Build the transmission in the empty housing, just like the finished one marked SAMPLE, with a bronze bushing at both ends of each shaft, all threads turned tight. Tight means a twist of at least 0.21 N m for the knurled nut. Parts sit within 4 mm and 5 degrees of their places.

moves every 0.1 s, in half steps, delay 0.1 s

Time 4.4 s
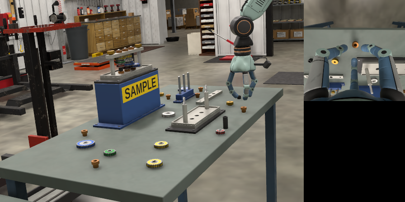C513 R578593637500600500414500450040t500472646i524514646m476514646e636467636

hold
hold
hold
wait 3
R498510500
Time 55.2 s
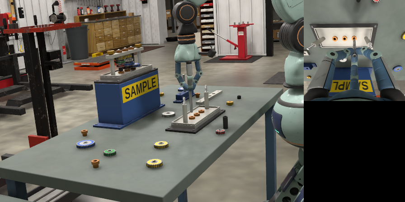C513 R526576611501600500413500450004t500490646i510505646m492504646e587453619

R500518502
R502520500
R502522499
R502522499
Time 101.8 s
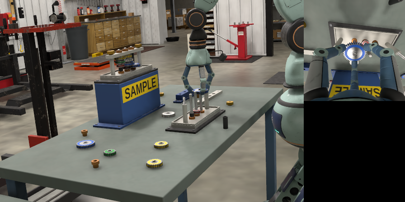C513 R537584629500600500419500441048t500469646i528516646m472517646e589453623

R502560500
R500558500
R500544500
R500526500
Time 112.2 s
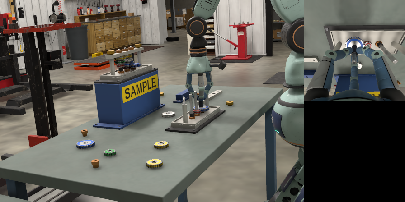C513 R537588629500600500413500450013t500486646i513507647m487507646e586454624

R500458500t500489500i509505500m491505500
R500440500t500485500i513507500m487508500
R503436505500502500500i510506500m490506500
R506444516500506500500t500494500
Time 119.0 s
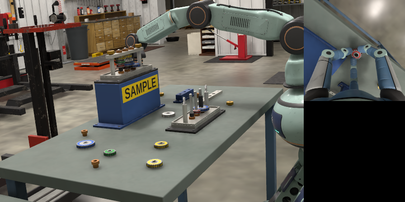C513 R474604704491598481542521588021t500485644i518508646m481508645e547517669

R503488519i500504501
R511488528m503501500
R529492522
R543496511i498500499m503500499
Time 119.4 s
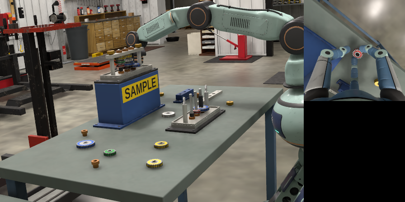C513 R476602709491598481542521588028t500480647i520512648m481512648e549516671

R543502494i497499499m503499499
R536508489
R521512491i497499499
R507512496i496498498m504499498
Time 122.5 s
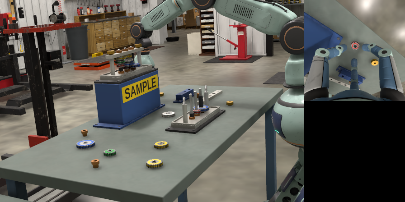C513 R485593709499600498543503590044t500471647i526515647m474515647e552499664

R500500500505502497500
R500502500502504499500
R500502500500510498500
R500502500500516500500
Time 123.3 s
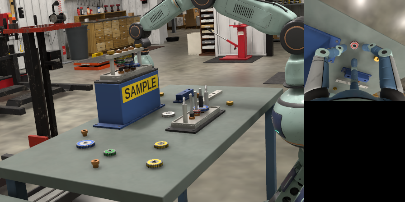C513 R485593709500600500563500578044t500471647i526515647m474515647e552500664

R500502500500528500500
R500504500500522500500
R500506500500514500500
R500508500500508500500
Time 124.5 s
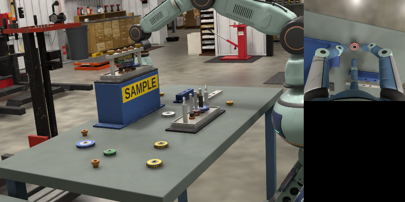C513 R485595709500600500576500565044t500471647i526515647m474515647e551500664

R502540500
R502542500t500506500m506497500
R502534500t500506499i494497499m506497499
R502522500t500505500i495497500m506497500
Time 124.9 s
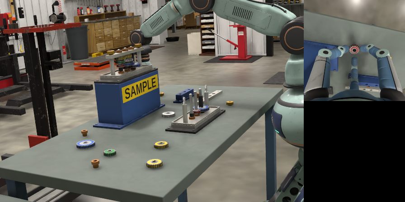C513 R485602709500600500576500565031t500477647i521512647m480512647e550504665

R502514500t500505500i495497500m505497500
R500506500t500504500i495497500m505497500
Rt500501500i499499499m502499499
Rt500506497i491495495m509494495
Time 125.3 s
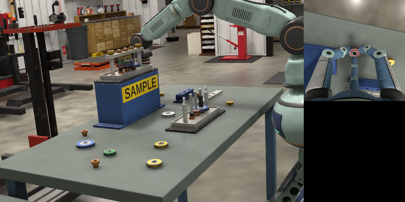C513 R486604709500600500576500565022t500481647i517510648m484510648e550505665

Rt500512494i484490491m516490491
Rt500517491i479488487m521487487
Rt500516492i480488488
hold
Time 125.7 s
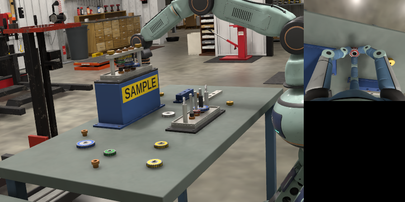C513 R486605709500600500576500565019t500483646i515509646m485509646e550505665

R500498500
R500490500
R506482500
R526472496
R548466492
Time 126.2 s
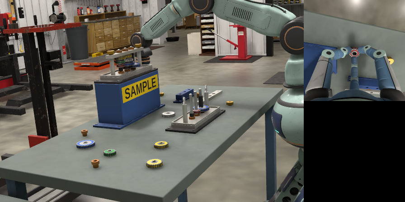C513 R487602709500600500576500565019t500483646i515509646m485509646e552500664

R573466481
R594470472
R607474461
R609478452
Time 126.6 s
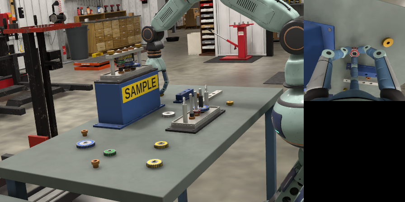C513 R504595705499600500576500565019t500483646i515509646m485509646e562482659

R609482439
R601484429
R590484422
R578486423
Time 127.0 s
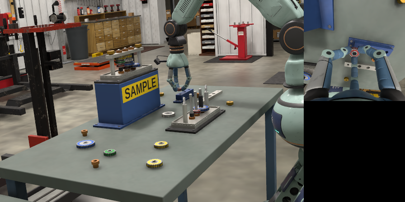C513 R527592690499600500576501565019t500483646i515509646m485509646e575466650

R561488431499502498500
R544490441
R527494459
R516498477
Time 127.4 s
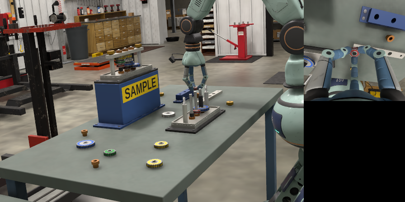C513 R539589676499600500576500565019t500483646i515509646m485509646e582459642

R507498489
hold
R500500500
hold
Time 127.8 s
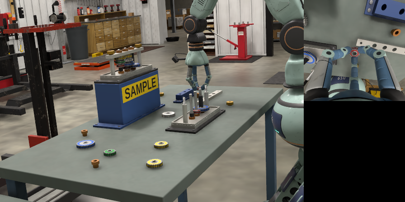C513 R540589674500600500576500565019t500483646i515509646m485509646e582458641

hold
B502504500
B505511500
B509519500
B512525500
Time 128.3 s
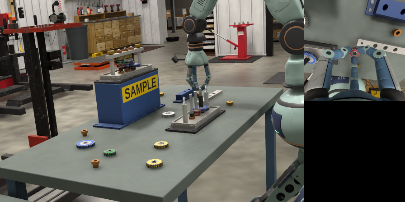C513 R539589672500600499576500565019t500483646i515509646m485509646e580459637

B514529500
B516532500
B516532500
B515530500
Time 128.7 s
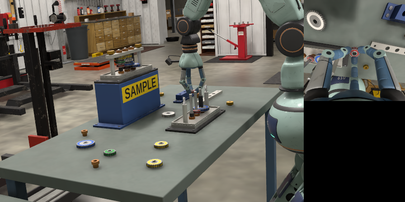C513 R531589659500600500576500565019t500483646i515509646m485509646e572459625

B513527500
B510521501
B506514501
B503506500
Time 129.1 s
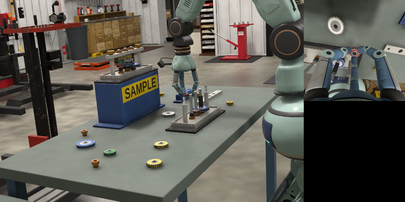C513 R524589649500600500576500565019t500483646i515509646m485509646e566459616

hold
hold
hold
hold
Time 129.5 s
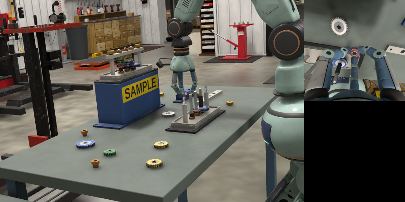C513 R524589649500600500576500565019t500483646i515509646m485509646e566459616

hold
hold
R501498496500494500500
R500494492500488500500
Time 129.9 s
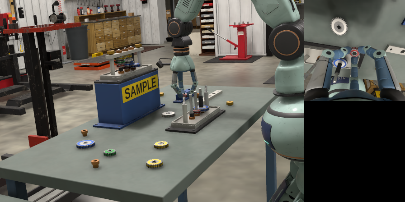C513 R524589648500600500576500565019t500483646i515509646m485509646e566458615

R500490485500478500500
R501488480500466500500
R500486475500454500500
R501486471500444500500
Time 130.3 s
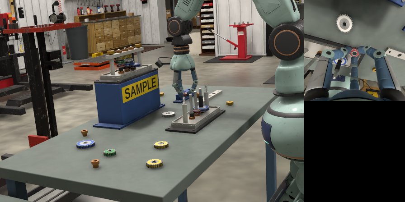C513 R524587645500600500561500579019t500483646i515509646m485509646e568457613

R501484471500436500500
R501484473500432500500
R501486473498430500500
R501486473498430500500
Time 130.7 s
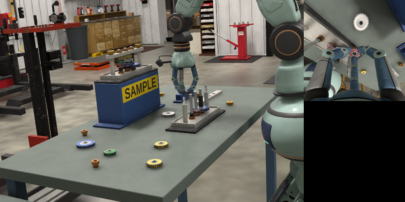C513 R524584639500600500516500599019t500483646i515509646m485509646e571455609

R500486475500430500500
R500488475500430500500
R502488478500432500500
R502488478500432500500
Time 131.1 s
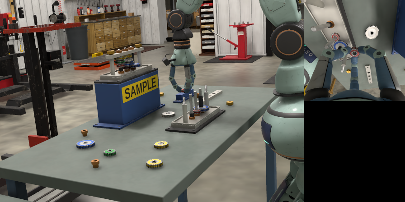C513 R524581633500600500464500593019t500483646i515509646m485509646e574453606

R502488478498430500500
R500488475498430500500
R500488477500430502500
R500488477500430502500
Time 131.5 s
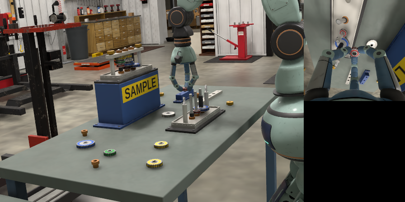C513 R525578628500600500422500562019t500483646i515509646m485509646e577451603

R500490475500430500500
R500490475500430500500
R501488473500430500500
R503488472500432500500
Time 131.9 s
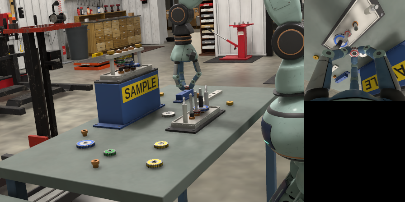C513 R524576623500600500401500514019t500483646i515509646m485509646e580450601

R501488471498434500500
R501490473498440500500i481489489
R501492473500450500500
R500492477500460500500
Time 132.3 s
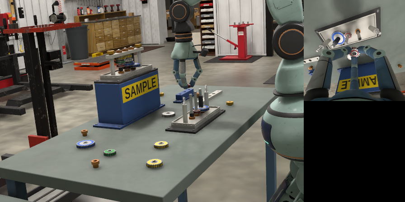C513 R525574617500600500406500467019t500483646i515509646m485509646e583449599

R500494484500472500500
R501496490500484500500
hold
R500500498498498500500
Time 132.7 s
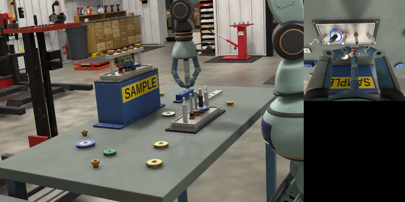C513 R525572614500600500413500450019t500483646i516509646m485509646e584449598

hold
R500500500500500500500
hold
hold
hold
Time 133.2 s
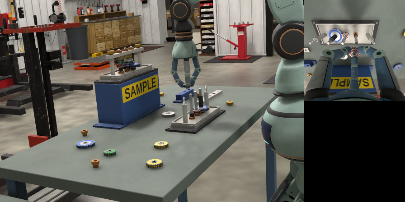C513 R525573613500600500414500450019t500483646i516509646m485509646e584449598

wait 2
R504504493
R510508486
R512512486
R509516490
R504520493
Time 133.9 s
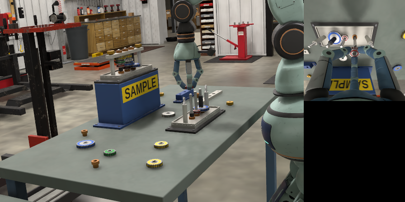C513 R527575611500600500414500450019t500483646i516509646m485509646e584449598

R500520498
R500522500
R500526500
R500538500
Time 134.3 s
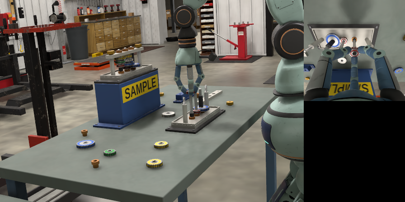C513 R527579611500600500414500450019t500483646i516509646m485509646e580450599

R500548500
R500554500
R500552500
R500540500
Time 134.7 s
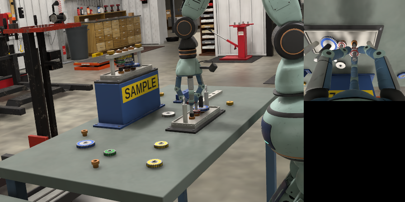C513 R527590610501600499414500450019t500483646i516509646m485509646e569454601

R500524500
R500512500
hold
hold
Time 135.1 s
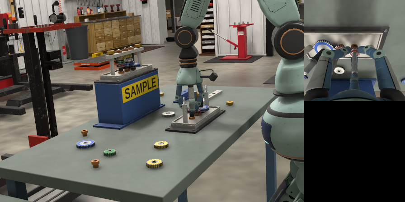C513 R527595610500600499414500450019t500483646i516509646m485509646e567456601

R500500500t500508496i490495495m510494495
R500498500t500501500i499500500m501500500
R500492500t500498500i502501500m498501500
R500482500t500496500i503502500m497502500
R500462500t500489499i509505499m490505499
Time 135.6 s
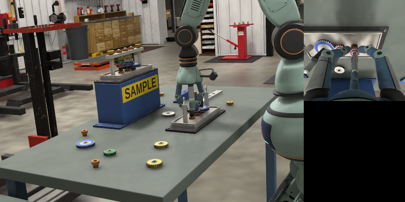C513 R527593610500600499414500450024t500480646i518510647m483510647e568455601

R500444500t500477500i519511500m480511500
R500430500t500478500i520511500m480511500
R498424500i514508500
R487438493
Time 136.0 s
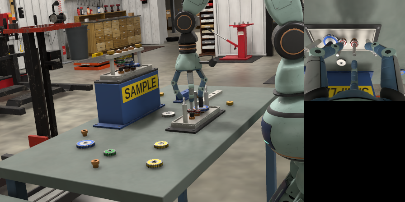C513 R527578610500600500414500450069t500457646i537521647m464521647e581450598

R470456486
R446474478
R424488468500498500500
R407500460
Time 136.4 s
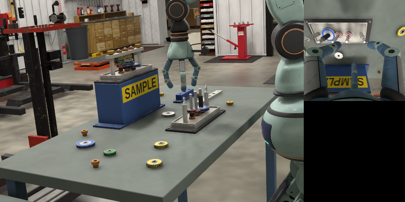C513 R516572606500600500414500449074t500455646i539522646m461522647e579451598

R396508455500498500500
R389514451500496500500
R389518451500496502500
R391522451
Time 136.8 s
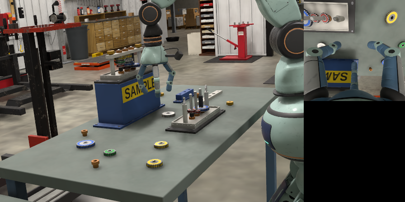C513 R492574596501600501415501447074t500455646i539522646m461522647e560459596

R390524453500496502500
R390528453
R392532454498496501500
R394534454
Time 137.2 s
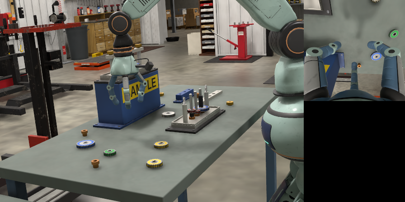C513 R468580586501600500416501445074t500455646i539522646m461522647e542473591

R396538455499498504500
R402542456499498504500
R410542463500498502500
R427542469500498502500
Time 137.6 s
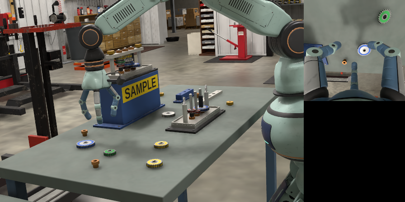C513 R447588576501600500417501444074t500455646i539523646m461522647e526494586

R450538479
R468530488
R485522494
R494512499
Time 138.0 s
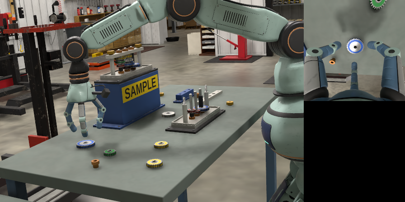C513 R439595573501600500417501444074t500455646i539522646m461522647e521507584

hold
hold
hold
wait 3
R498522501t500505500i496498500m504498500
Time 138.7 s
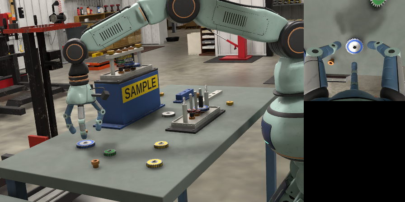C513 R439595573500600500417500444074t500455646i539522646m461522647e521507584

R496542501
R494544500i496498500m504497500
R496532501t500504500i496497500m504497500
R500522500t500504500i496497500m504497500
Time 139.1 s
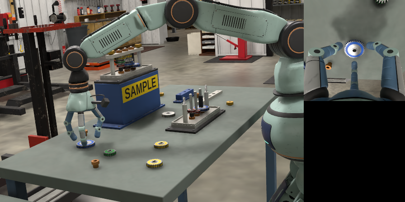C513 R438602573501600500417501444065t500460646i535521646m465520647e519512584

R500512500t500504500i496497500m505498500
R500506500t500504500i496498500m505498500
Rt500504500i496498500m505498500
Rt500504500i496498500m505497500
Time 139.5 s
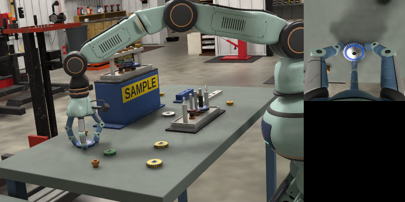C513 R438605573500600500417500444055t500465646i531518647m470518647e519513584

Rt500499500i500501500m505497500
Rt500503499i495497498m505497498
Rt500510497i487493495m512493495
Rt500516495i480488492m519489492
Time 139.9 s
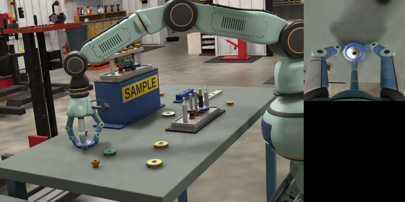C513 R438605573500600500417500444052t500466646i530517646m472516647e519513584

Rt500517495i479488492m520488492
Rt500516495m520489492
R500498500
R500492500
